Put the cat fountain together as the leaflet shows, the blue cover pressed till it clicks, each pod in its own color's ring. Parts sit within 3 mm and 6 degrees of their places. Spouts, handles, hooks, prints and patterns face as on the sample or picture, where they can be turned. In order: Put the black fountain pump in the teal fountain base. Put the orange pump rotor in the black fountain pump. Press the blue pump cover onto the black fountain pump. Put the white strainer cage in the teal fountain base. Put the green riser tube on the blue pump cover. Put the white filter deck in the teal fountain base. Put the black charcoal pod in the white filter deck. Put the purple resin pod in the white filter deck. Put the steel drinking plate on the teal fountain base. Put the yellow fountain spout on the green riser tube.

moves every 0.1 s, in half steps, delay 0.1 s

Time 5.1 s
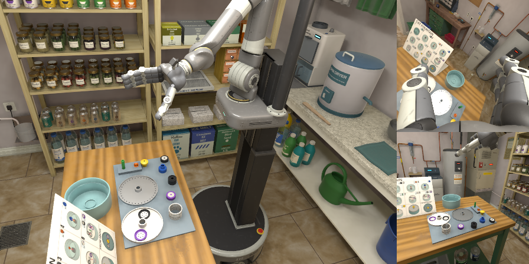C536 R459624470428537441430463561152t500408676i530590678m500590678r470590678e569539562

hold
B501500505
B505500519
B509500537
R500502496 B512501552
B514501560
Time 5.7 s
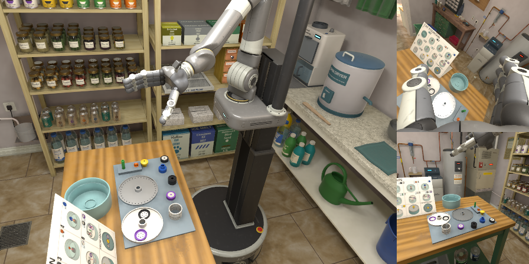C536 R465624458435537434424463554152t500408676i530590678m500590678r470590678e566539561

B515501561
B514501556
B511501546
B507500530
R501498502 B503500512
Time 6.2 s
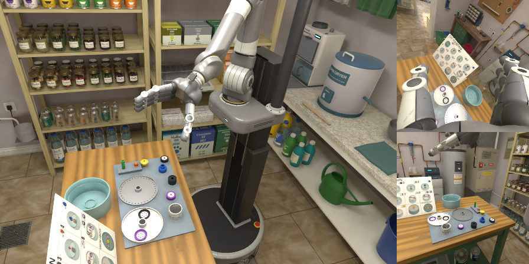C536 R481624436449537423415463539152t500408676i530590678m500590678r470590678e559539556

R498498504
hold
hold
R502500499
hold
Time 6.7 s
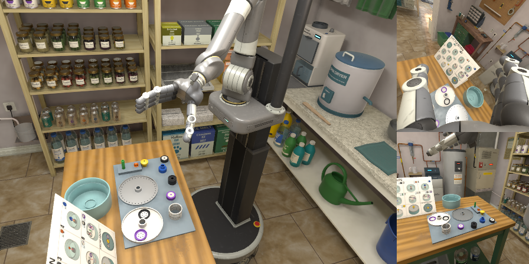C536 R481624436449537422415463538152t500408676i530590678m500590678r470590678e559539556

hold
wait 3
R500508500e500508500
R500522500e500522500
R500536500e500536500
R500546500e498540497
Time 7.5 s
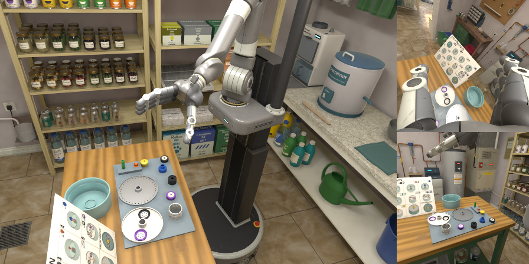C536 R481627436449537422415463538152t500408676i530590678m500590678r470590678e559544556

R500552500e496540493
R500544500e498540497
R500540500e500540500
R501538502e501540502
R500540500e501540502
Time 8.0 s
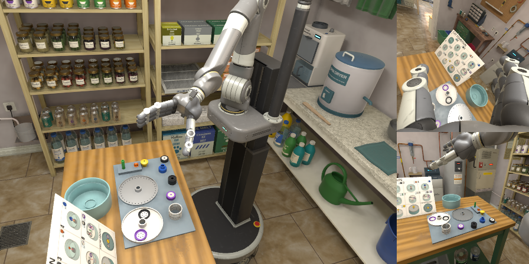C536 R481640436449537422415463538152t500408676i530590678m500590678r470590678e558555555

R500540500e500542500
R500540500e501540502
R500534500e503540505
R498524501e506538510
hold
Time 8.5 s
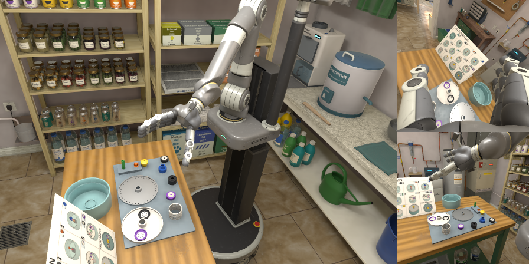C536 R481651436449537422415463538152t500408676i530590678m500590678r470590678e559566556

hold
hold
hold
hold
hold
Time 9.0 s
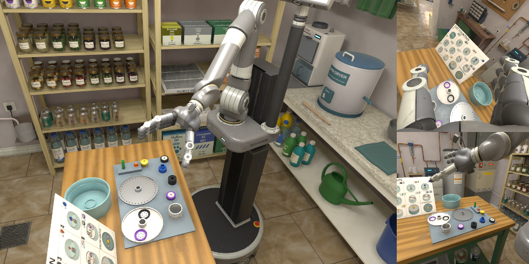C536 R481651436449537422415463538152t500408676i530590678m500590678r470590678e559567556

R500504500502500499500
R498512504502502496500
R493522507506504491500
R490532511509506487500
R488542515513508483500
R485552521515508479500
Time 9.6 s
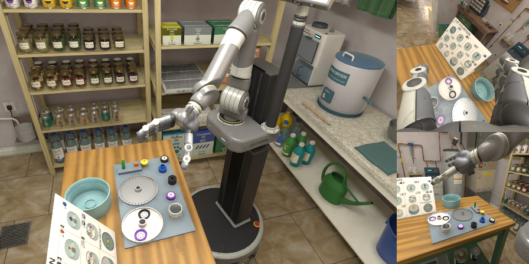C536 R479657438449545426414468539152t500408676i530590678m500590678r470590678e558567554

R485560528518510477500
R486564535522514475500
R489566540522516472500
R491568546523518469500
R492566552525518468500
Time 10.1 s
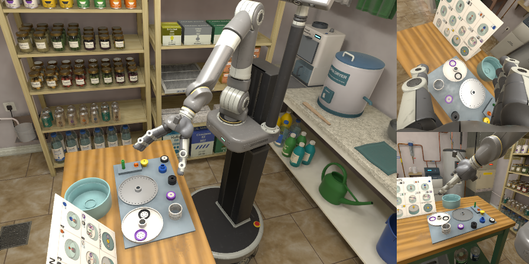C536 R476675447456569443413482545152t500408676i530590678m500590678r470590678e554566547

R496562557526520470500
R501558558526520470500
R502550560524522471500
R506544558523522473500
R509536556522520475500
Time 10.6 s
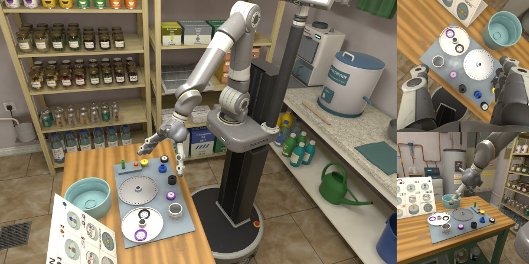C536 R476692464471590469420495560152t500408676i530590678m500590678r470590678e548567541

R510530550521518477500
R509524544519516481500
R509518537515514483500
R509512530510510486500
R506508520508508490500
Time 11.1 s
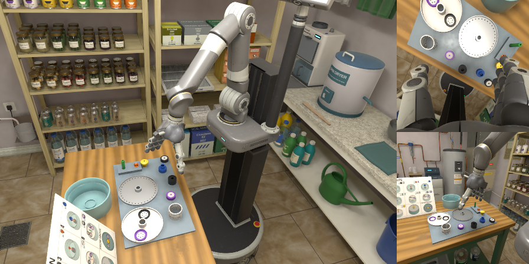C536 R479699477486598488430498571152t500408676i530590678m500590678r470590678e543568538

R504504510506504494500
R502502503
hold
hold
hold
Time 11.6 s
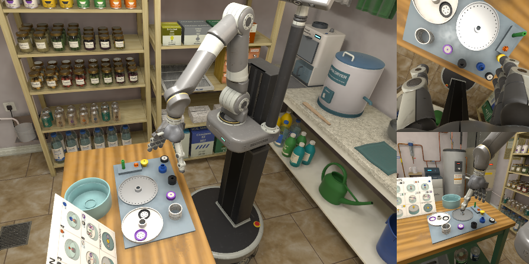C536 R480700479489599491431499573152t500408676i530590678m500590678r470590678e543568537

R503512501502500499500t500503500i500497500m500497500r500497500
R506526506505500497500t500511500i500489500m500489500r500489500
R515548512508498495500t500511500i500488500m500488500r500488500
R520568516510496494500t500510499i500489499m500489499r500489499
R520574516510496494500t500508499i500490499m500490499r500490499
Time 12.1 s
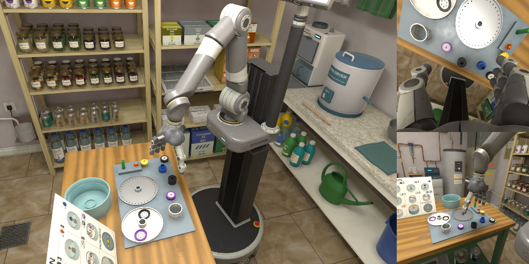C536 R483708481492600496431497572137t500418677i530579679m500579679r470579679e536570532

R516568514508498495500t500507500i500489500m500489500r500489500
R510550508505500497500t500506500i500488500m500488500r500488500
R505530504t500507500i500488500m500488500r500488500
R503512501t500508499i500488500m500488500r500488500
Rt500508499i500488500m500488500r500488500
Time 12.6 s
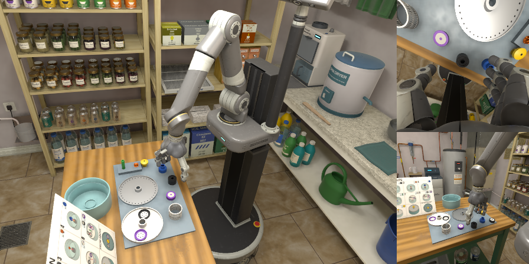C536 R486722484496600502430496571110t500428676i530562678m500562678r470562678e529573524

R500500500t500509499i500488500m500488500r500488500
Rt500510500i500488500m500488500r500488500
R500500500502500499500t500511500i500488500m500488500r500488500
Rt500511500i500495500m500495500r500495500
Rt500511500i500495500m500495500r500495500
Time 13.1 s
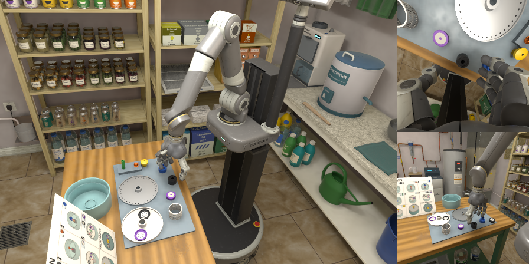C536 R486722484496600502430496571080t500441676i530544678m500544678r470544678e529573524

Rt500510500
Ri500499500m500499500r500499500
Rt500507500i500495500m500495500r500495500
Rt500516498i500490499m500490499r500490499
Rt500505500i500499500m500499500r500499500
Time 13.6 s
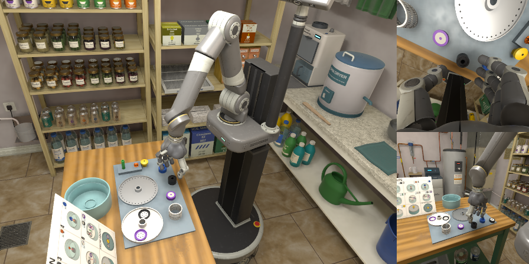C536 R486722483496600502430496571064t500453676i530540678m500540678r470540678e529573524

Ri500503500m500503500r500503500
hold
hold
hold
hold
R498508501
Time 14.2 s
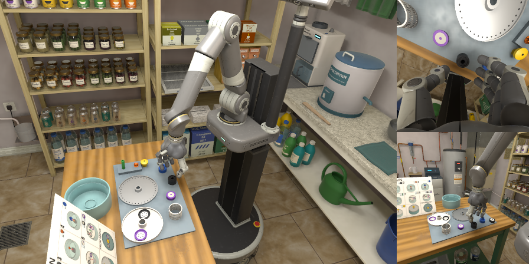C536 R486722483496600502430496571060t500457676i530541678m500541678r470541678e529573524

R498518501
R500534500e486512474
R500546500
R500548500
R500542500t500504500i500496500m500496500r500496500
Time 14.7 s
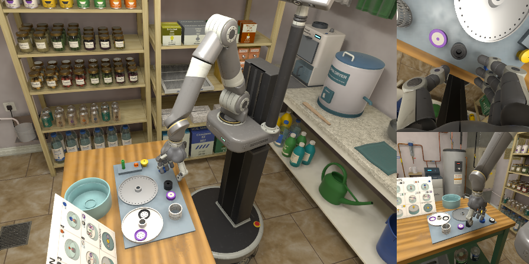C536 R486731484496600502429496571060t500457676i530541678m500541678r470541678e523577517

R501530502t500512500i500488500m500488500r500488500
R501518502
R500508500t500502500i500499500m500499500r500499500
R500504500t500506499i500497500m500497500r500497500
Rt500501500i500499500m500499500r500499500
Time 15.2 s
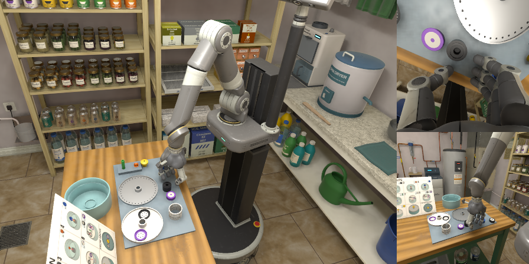C536 R486737484496600502430496571043t500466676i530532678m500532678r470532678e520580513

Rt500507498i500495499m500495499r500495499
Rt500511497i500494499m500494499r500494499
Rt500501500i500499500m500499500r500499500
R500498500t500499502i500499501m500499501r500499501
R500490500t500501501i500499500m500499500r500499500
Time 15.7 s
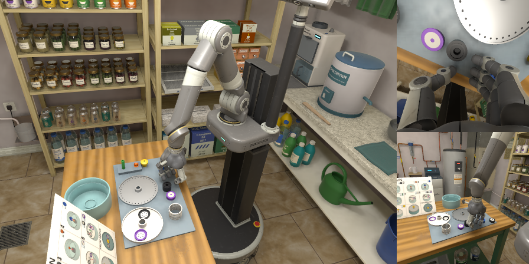C536 R486737484496600502430496571031t500473674i530527677m500527677r470527677e520580513

R500480500t500498501i500500501m500500501r500500501
R500464500
R499452498500498500500i500501500m500501500r500501500
R496456493500490500500
R492466484500482500500t500496501i500504500m500504500r500504500
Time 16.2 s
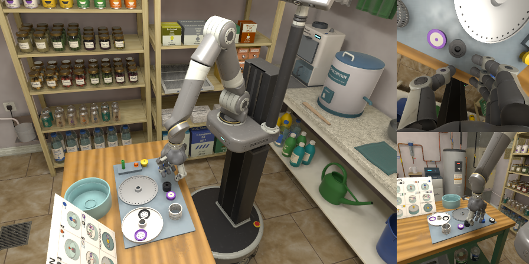C536 R486728483496600502428496570033t500471676i530528678m500528678r470528678e526575520

R488472477500476500500t500487500i500512500m500512500r500512500
R486476474500470500500t500487500i500513500m500513500r500513500
R486478474500468500500t500489500
R487484472500470500500
R488492477500474500500
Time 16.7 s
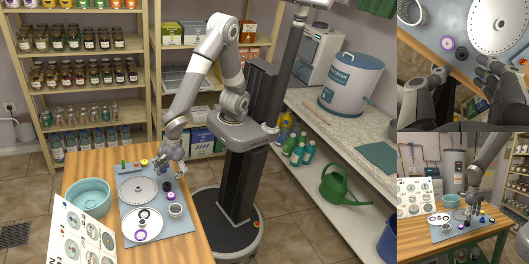C536 R482721476495600500413495548059t500458676i530540678m500540678r470540678e527574521

R492500484500480500500t500499500
R495506489500488500500
R497510495500494500500
hold
hold
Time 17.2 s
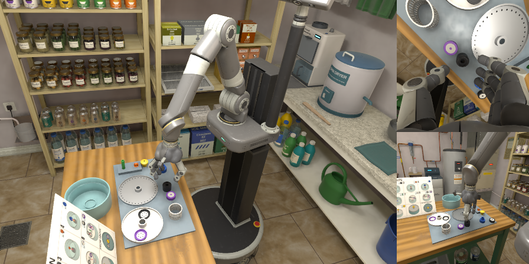C536 R480722473495600500407495536061t500457676i530541678m500541678r470541678e524576520

R500500500
hold
hold
R500508500
R502518499
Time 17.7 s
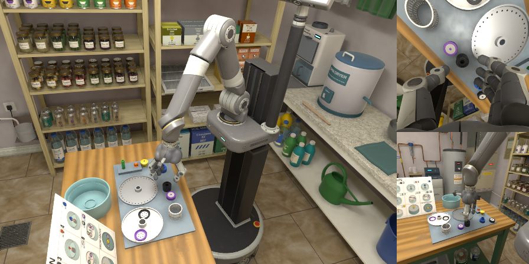C536 R480723473495600500407495536061t500457676i530541678m500541678r470541678e524576519

R502534499
R500546500
R500548500
R500544500t500504500i500496500m500496500r500496500
R501530502t500512500i500488500m500488500r500488500
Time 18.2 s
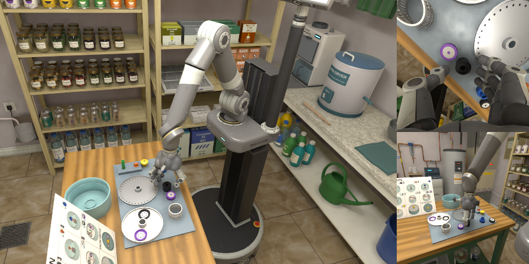C536 R480734473495600500407495536060t500457676i530541678m500541678r470541678e518581512

R501518502t500512500i500488500m500488500r500488500
R500508500t500502500i500499500m500499500r500499500
R500504500t500507498i500497499m500497499r500497499
Rt500512497i500494499m500494499r500494499
Rt500517495i500490498m500490498r500490498
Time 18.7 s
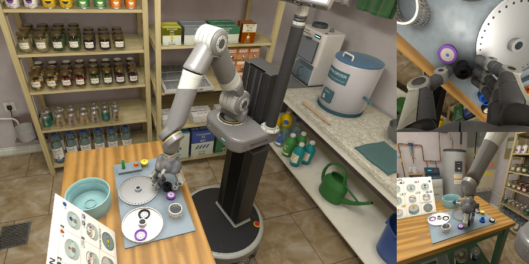C536 R480737473495600500407495536038t500469675i530530678m500531678r470530678e516583511

Rt500499501i500501501m500501501r500501501
Rt500501500i500501500m500496499r500501500
R500498500t500505499i500500499m500492498r500500499
R500488500t500511497i500496499m500491498r500496499
R497474499i500496499r500496499
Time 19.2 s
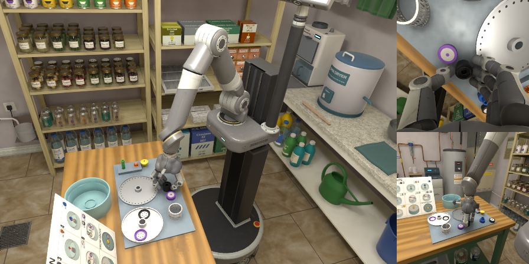C536 R480736473495600500407495536036t500472675i530526677m500532678r470526677e517582511

R485454495t500512497i500495500m500489498r500495500
R468440490500502500500t500509498
R442438480500506500500t500506498i500499500m500490498r500499500
R422446473500508500500t500503499i500502500m500491498r500502500
R409458467502510499500t500501500i500503501m500492498r500503501
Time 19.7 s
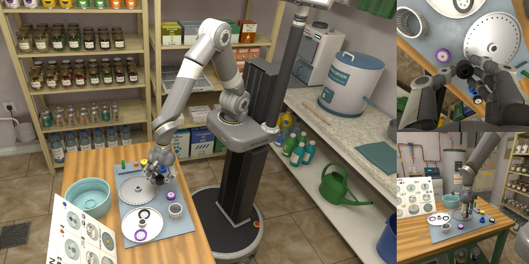C536 R468721469495600500408495540036t500474675i530523676m500533679r470523676e519579516

R404470468502510499500t500501500i500503501r500503501e455524488
R402478467500510500500t500500501i500503501m500493499r500503501
R399484467498510501500m500494499
R401488466498510501500t500500499m500495499
R402492465498510501500t500501499
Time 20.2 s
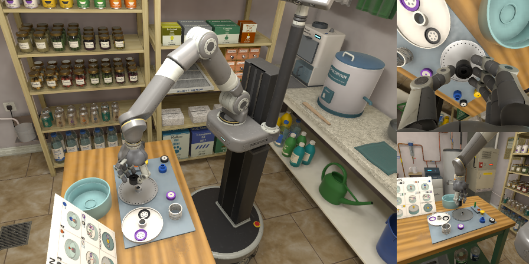C536 R441715459496600501413496549037t500471676i530526678m500531679r470526678e505589511

R401492466499510503500i500501500m500496499r500501500
R400494468499508503500
R399496467499508503500t500503499m500496499
R402498467498510501500t500504499i500499500m500495499r500499500
R413500470498510501500t500505499
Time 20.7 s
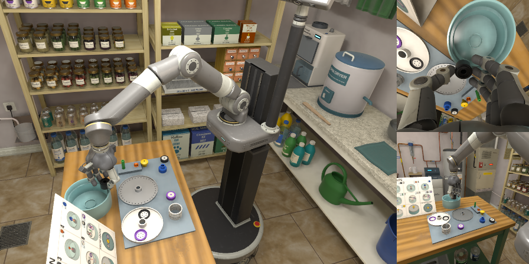C536 R413714450496600501418496556037t500470676i530527678m500531678r470527678e490607503

R427502475499506503500t500505499m500494499
R453506482499504503500
R475508490t500503499m500495499
R489504497t500502499i500501500r500501500
Rt500501500m500496499
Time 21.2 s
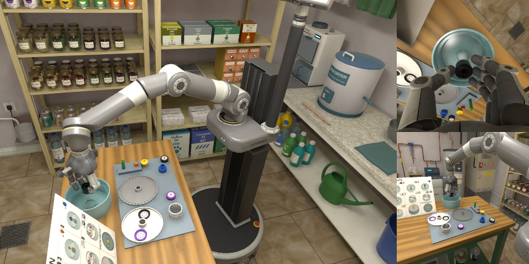C536 R401715446495600502420495559037t500471676i530526678m500531679r470526678e483620499

hold
R500500500
R500502500m500495499
R500510500t500503499
R500520500m500496499
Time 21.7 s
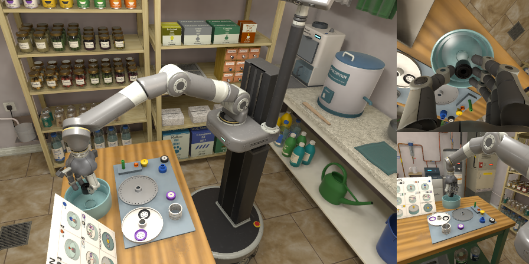C536 R401716446495600501420495559037t500470676i530527678m500531678r470527678e483620499

R499538498501500502500
R497554499
R500562500
R500558500
R500544500
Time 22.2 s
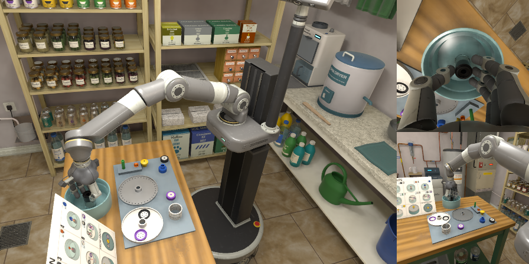C536 R401731446495600502420494559037t500471676i530527678m500531678r470527678e481626497

R500528500501500502500
R501520502
R500516500500500500500
R498510501t500501500m500499500
Rt500499500i500501500m500501500r500501500
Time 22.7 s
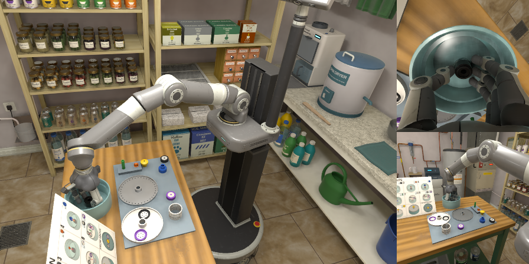C536 R401737446494600503420494559037t500470676i530527678m500531679r470527678e480629496

R497500502t500498500i500503500m500502500r500503500
Rt500496500i500504500m500504500r500504500
Rt500495500i500505500m500505500r500505500
R499500503t500494500i500505500m500502500r500505500
hold
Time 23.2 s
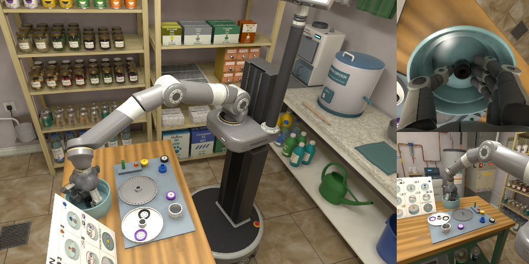C536 R400737446494600502420494559047t500465676i530532678m500535679r470532678e480630496

Rt500498499
hold
R500490500
R500478500
R501456502
